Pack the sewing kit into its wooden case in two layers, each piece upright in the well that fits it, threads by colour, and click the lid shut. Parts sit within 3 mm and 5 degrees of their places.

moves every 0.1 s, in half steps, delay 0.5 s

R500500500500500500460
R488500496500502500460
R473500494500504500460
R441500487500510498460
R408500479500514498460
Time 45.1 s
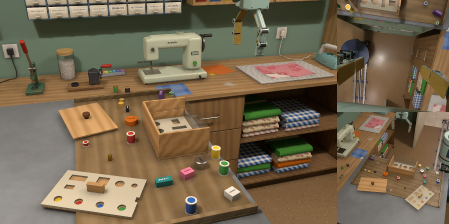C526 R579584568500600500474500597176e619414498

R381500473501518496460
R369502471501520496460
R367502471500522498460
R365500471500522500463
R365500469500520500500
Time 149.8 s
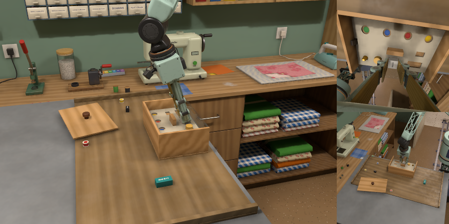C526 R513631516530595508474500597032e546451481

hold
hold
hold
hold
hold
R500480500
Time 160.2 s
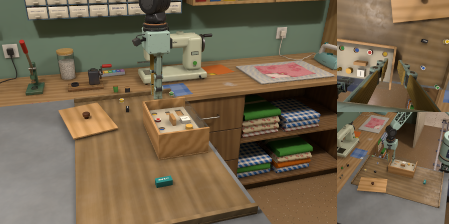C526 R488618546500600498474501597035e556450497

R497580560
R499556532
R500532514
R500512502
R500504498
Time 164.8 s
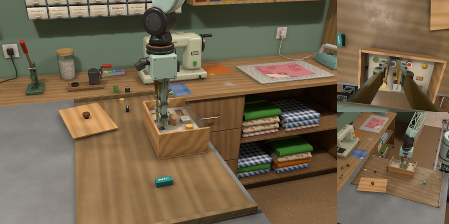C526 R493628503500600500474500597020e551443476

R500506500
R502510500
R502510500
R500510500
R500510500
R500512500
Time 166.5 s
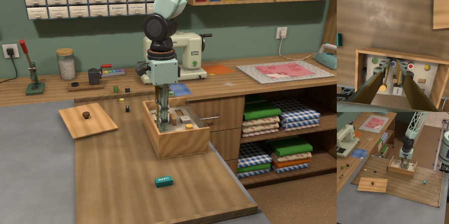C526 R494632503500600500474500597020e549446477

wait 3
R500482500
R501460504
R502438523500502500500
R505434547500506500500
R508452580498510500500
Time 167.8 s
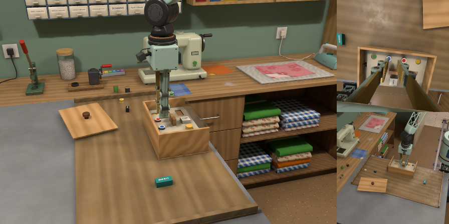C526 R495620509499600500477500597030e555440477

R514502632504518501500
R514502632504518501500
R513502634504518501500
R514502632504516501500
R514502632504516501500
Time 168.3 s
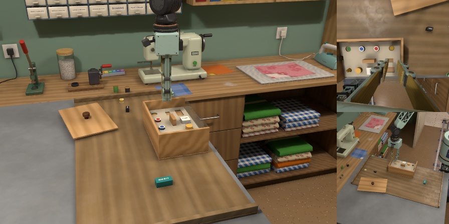C526 R498619541500600498491502600030e560444495

R514504630504518501500
R514510632506518501500
R514522630506518501500
R510550617504514501500
R508578603504512501500
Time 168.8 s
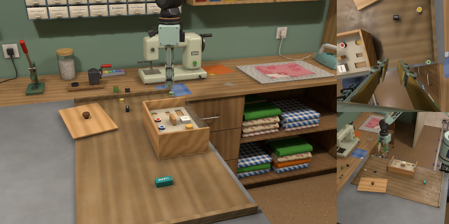C526 R501618574500600498507502600033e565455514

R506586576506510501500
R506574552506508501500
R502546527
R500526510
R500510500
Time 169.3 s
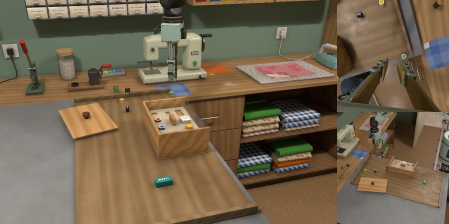C526 R505625606500600497521503598033e567471532

hold
hold
hold
R498510500502506500500
R498524500502510500500
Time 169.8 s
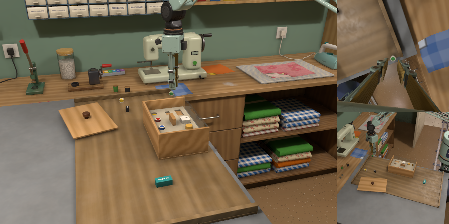C526 R506638616500600499526501597033e566487541

R498530498
R500528498500504500500
R500522500
R500516502
hold
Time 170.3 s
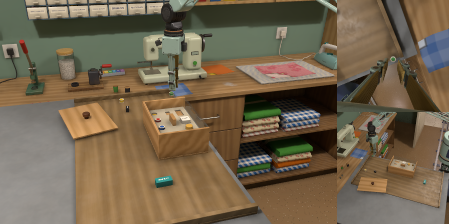C526 R505640616500600500528500596033e566486541

R500500500
R500500500500500500484
hold
hold
hold
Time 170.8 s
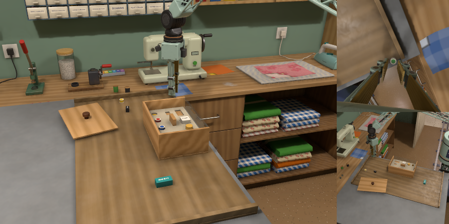C526 R505646616500600500531500595033e565490542

hold
hold
hold
R500500500500500500496
hold
hold
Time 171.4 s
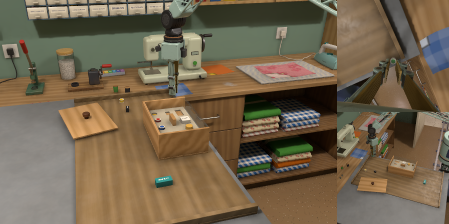C526 R505646616500600500531500595020e565490542

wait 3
R500480500
R498456498
R499418484500496500500
R498398461500490500500
R499390431500482500500
R497404406498476498500
R494440384497470495500
R492470371495466495500
R491492365496464497500
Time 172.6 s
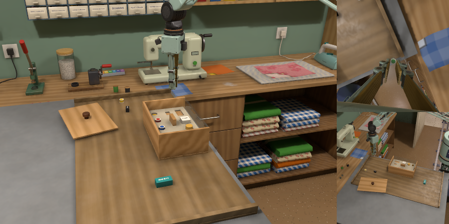C526 R505635614499600501529499596020e566484540

R493498363496464497500
R496500362496464497500
R493502363494464497500
R493502363494464497500
R494502361494464497500
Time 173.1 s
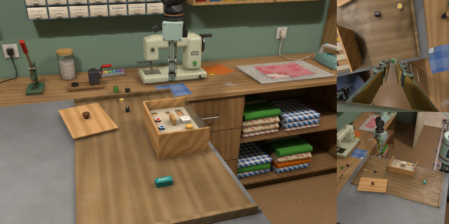C526 R504617587499600502505498600020e568459522

R494500361496464497500
R493502363496464499500
R495502364494464499500
R495502364494466497500
R493500363496466497500
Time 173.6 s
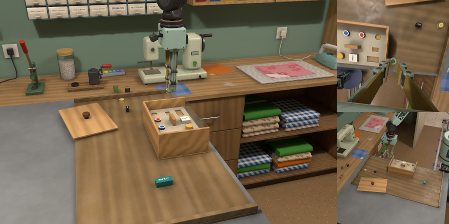C526 R502617552499600502473498596020e565446503

R493502367496464497500
R494502382496468499500
R496504400494474499500
R497512429494482499500
R497524455494488499500
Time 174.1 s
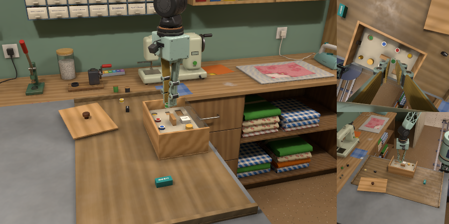C526 R501617517500600502445498583020e561437483

R498544477496494499500
R499558494
R500550500
R500528500
R500510498
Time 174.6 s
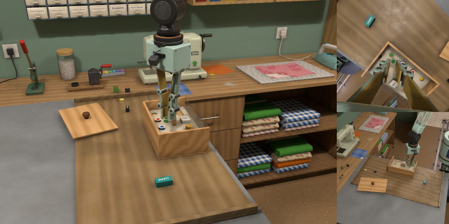C526 R499618491500600502427499568020e558433467

hold
hold
hold
hold
R500504502
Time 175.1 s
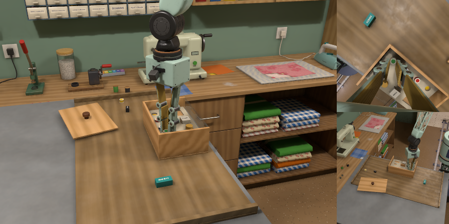C526 R499629490500600500426500567020e551440469

R500508502
R500512502
R500512500
R500510500
R500510500
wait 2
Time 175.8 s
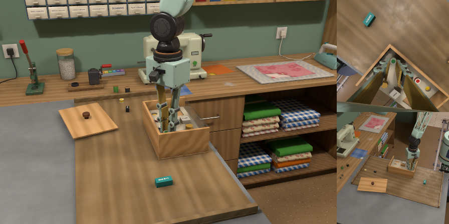C526 R499630490500600500426500567020e551441469

hold
R500500500500498500510
R500502500500498500506
hold
hold
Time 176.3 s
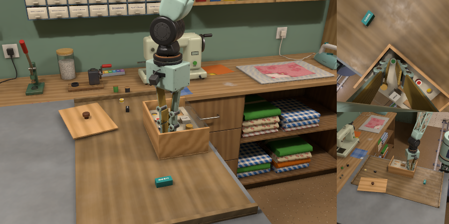C526 R499632490500600500426500567020e549443470

hold
hold
hold
hold
R500480500
R500458500
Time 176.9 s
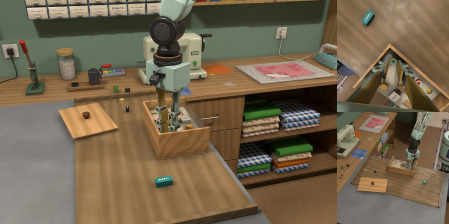C526 R499632490500600500425500566026e549443470

R499426504500502500500
R494414511500504500500
R485428532498510500500
R471456556498518500500
R454484588498528500500
R447496605498534500500
R443502617500536502500
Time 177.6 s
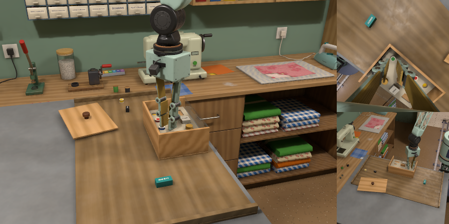C526 R499622490499600500426499567026e554437468

R441504620502536502509
R441502618502536502500
R439502620501538504500
R441504620503538505500
R441502618503536505500
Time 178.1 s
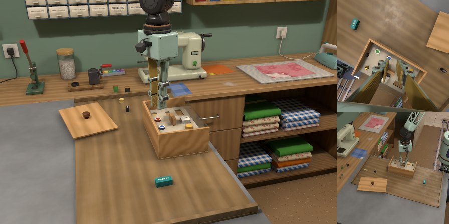C526 R489613509500600498442501581026e558437475

R439502620505538505500
R439504620505538505500
R441504618505538505500
R441510618503536505500
R441528616503536505500
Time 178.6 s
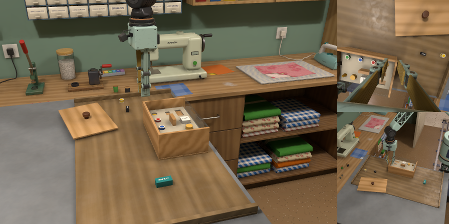C526 R474613540499600497471502596035e552451492

R442550612505534507500
R448576599505532507500
R456590584505528505500
R465590565505520505500
R472578550507516505500
